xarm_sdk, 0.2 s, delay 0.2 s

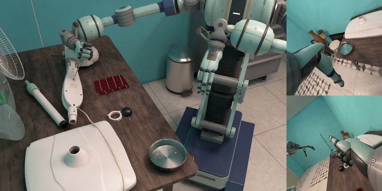R 459 -554 224, -20 93 -30, 95 26 18, 0, tips 68 94 80, 22 39 60, 5 38 58, -12 34 51. L 518 -42 252, 0 0 -100, -100 0 0, 96, tips 15 12 123, 21 -106 124, 4 -106 125, -13 -107 122. Camera 1496 97 982, -71 -29 -64, -38 93 0
right.set_servo_cartesian([459.0, -553.5, 224.3, 148.7, -69.3, 135.1])
right.set_gripper_position(0)
right.move_thumb(67.7, 93.9, 79.9)
right.move_index(22.3, 39.3, 60.3)
right.move_middle(4.9, 37.5, 57.7)
right.move_ring(-11.9, 34.2, 50.9)
left.set_servo_cartesian([517.7, -42.3, 252.2, -179.9, 0.1, -89.9])
left.set_gripper_position(850)
left.move_thumb(15.1, 12.0, 123.1)
left.move_index(21.1, -105.7, 124.2)
left.move_middle(4.0, -106.2, 125.3)
left.move_ring(-12.5, -106.9, 121.6)

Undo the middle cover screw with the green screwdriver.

right.set_servo_cartesian([484.7, -557.6, 248.8, 126.5, -71.7, 139.6])
right.move_thumb(64.2, 96.1, 79.9)
right.move_index(22.5, 43.8, 57.3)
right.move_middle(5.0, 43.3, 52.8)
right.move_ring(-12.6, 39.0, 46.7)
left.set_servo_cartesian([517.3, -41.7, 252.5, -179.8, 0.0, -89.9])
